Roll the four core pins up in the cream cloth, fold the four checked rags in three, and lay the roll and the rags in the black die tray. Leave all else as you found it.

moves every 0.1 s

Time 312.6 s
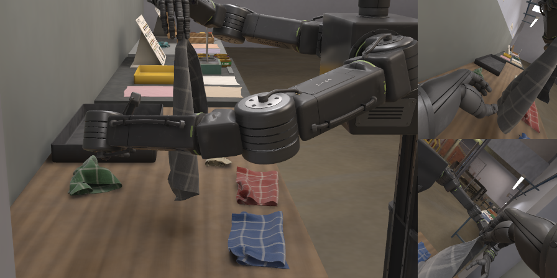C516 R484530571514586452525450418000t512538605i520542606m504541606r489538602l477540592e515532662 L465582541563546562571500429027t512480604i518441605m503441605r490440602l477439592e523555471

hold
hold
hold
hold
hold
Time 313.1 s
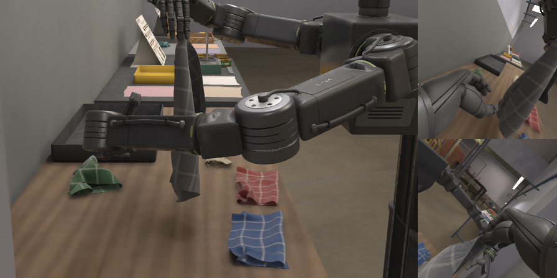C516 R484530571514586452525450418000t512538605i520542606m504541606r489538602l477540592e515532662 L465582541563546562571500429027t512480604i518441605m503441605r490440602l477439592e523555471

hold
hold
hold
hold
hold
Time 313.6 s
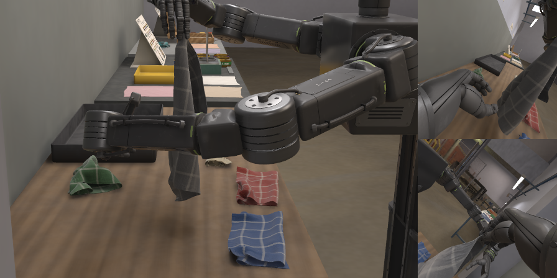C516 R484530571514586452525450418000t512538605i520542606m504541606r489538602l477540592e515532662 L465582541563546562571500429027t512480604i518441605m503441605r490440602l477439592e523555471

hold
hold
hold
hold
hold
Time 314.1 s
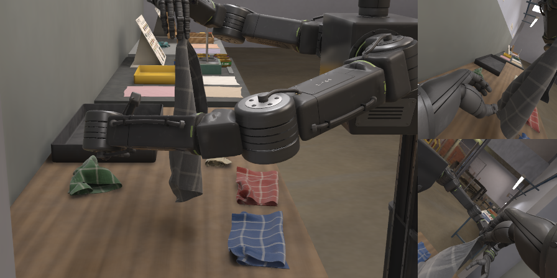C516 R484530571514586452525450418000t512538605i520542606m504541606r489538602l477540592e515532662 L465582541563546562571500429027t512480604i518441605m503441605r490440602l477439592e523555471

hold
hold
hold
hold
hold
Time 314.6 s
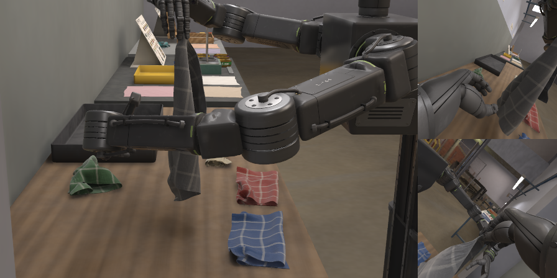C516 R484530571514586452525450418000t512538605i520542606m504541606r489538602l477540592e515532662 L465582541563546562571500429027t512480604i518441605m503441605r490440602l477439592e523555471

hold
hold
hold
hold
hold
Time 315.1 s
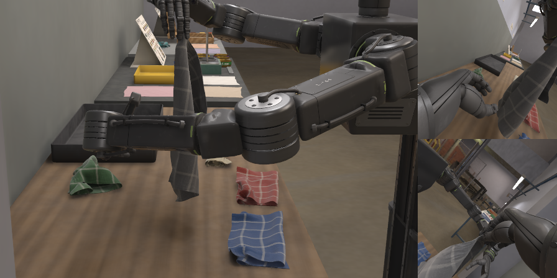C516 R484530571514586452525450418000t512538605i520542606m504541606r489538602l477540592e515532662 L465582541563546562571500429027t512480604i518441605m503441605r490440602l477439592e523555471

hold
hold
hold
hold
hold
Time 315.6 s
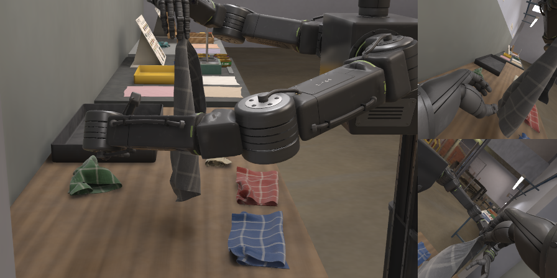C516 R484530571514586452525450418000t512538605i520542606m504541606r489538602l477540592e515532662 L465582541563546562571500429027t512480604i518441605m503441605r490440602l477439592e523555471

hold
hold
hold
hold
hold
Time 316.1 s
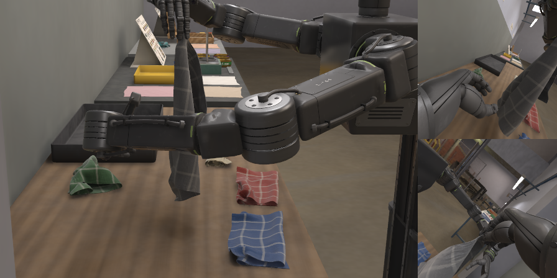C516 R484530571514586452525450418000t512538605i520542606m504541606r489538602l477540592e515532662 L465582541563546562571500429027t512480604i518441605m503441605r490440602l477439592e523555471

hold
hold
hold
hold
hold
hold
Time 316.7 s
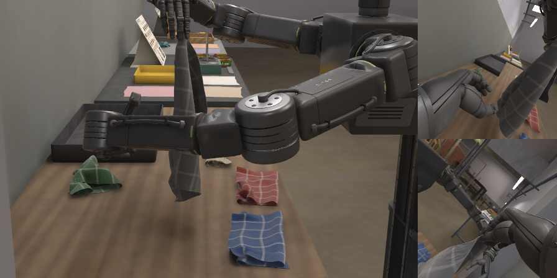C516 R484530571514586452525450418000t512538605i520542606m504541606r489538602l477540592e515532662 L465582541563546562571500429027t512480604i518441605m503441605r490440602l477439592e523555471

hold
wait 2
R500499501500502500500 L502498500500498500500
R498499501500504500500 L502497499500497500500
R496499501500506500500 L502496498500496500500
R494500501500507500500 L502495498500495500500r500501500l500501500
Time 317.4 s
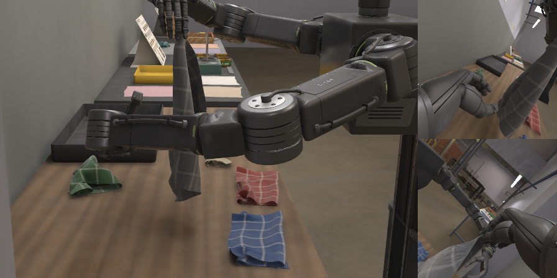C516 R483530571512586451522449416000t512538605i520543606m504541607r489538602l477540592e516531662 L465582540561546565573500432027t512480604i518441605m503441605r490440602l477439592e524555469

R493500501500508500500 L502495498501495500500m500501500e506505494
R492500502500509500500e504495504 L502494498501494500500t500499500e508506493
R492499502500510500500 L502494497501493500500e507507493
R491499502500511500500 L502493497501493500500t500500501i500499500e509504492
R491499502500511500500 L503493496500493500500t500496500i500502500m500501500e509502491
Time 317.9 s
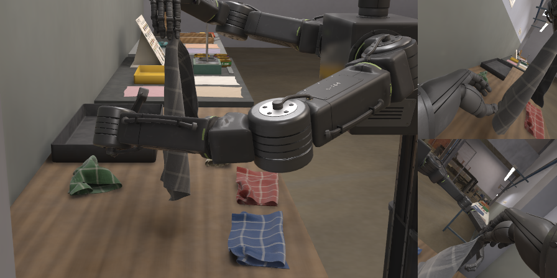C516 R479530571506586450510450414000t512538605i520543606m504540606r489538602l477540592e518530665 L465579539555546570579500439026t512480605i518441605m503442605r490441602l477440592e527556465

R491499502500511500500 L503493497501493500500t500499500i500501500m501500500
R490499501500512500500 L502493497501492500500
R489499501500512501500 L502492497501492500500t500501500
R489499501500512501500 L502492496501491499500
R489499502500512500500 L503492496501492499500
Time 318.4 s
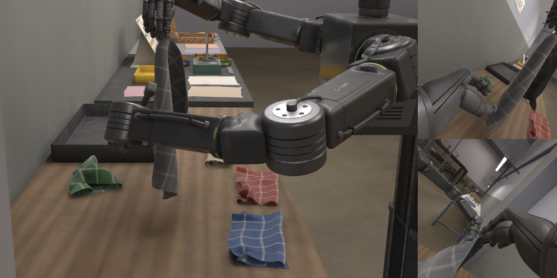C516 R474530572497586450495450414000t512538605i520543606m504541606r489538602l477540592e519528667 L465576538546544577586500448024t512479604i518442605m504442605r490441602l477440592e532556461

R490500502500512500500 L503492496501492500500m499500500
R490499502500513500500 L503492497500492500500t500499500i500499500
R490500502500512500500 L502492497500492500500t500501500i500500501m500501500
R489499502500512500500 L502493497501492500500t500501500
R490499501500512500500 L502493497501492500500i500501500
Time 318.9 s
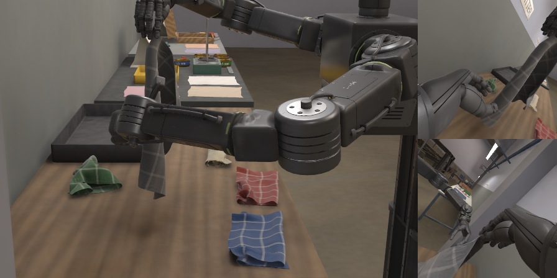C516 R469530573490587451482450415000t512538605i520543606m504540606r489538602l477540592e521526669 L465574537538544581591500458024t512479604i518442606m504442605r490441602l477440592e536554456

R490499501500511500500 L502493497501492500500t500499500r500501500l500501500
R491499501500511501500 L502493497501493499500t500499500
R492499501500510501500 L502493498501494499500
R493499501500509501500 L502494498500494500500
R493499501500508500500e502490499 L502495499500494500500
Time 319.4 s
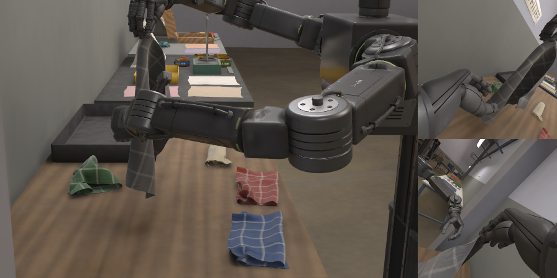C516 R464530573481587453468450420000t512538605i520543606m504540606r489538602l477540592e522523669 L465571536529543586595500468023t512479604i518443605m504443605r490442602l477441592e539552453

R494500501500508500500 L503496498500495500500
R495499501500507500500 L503496498501496500500
L502496499
R499499501
L501499501500499500500
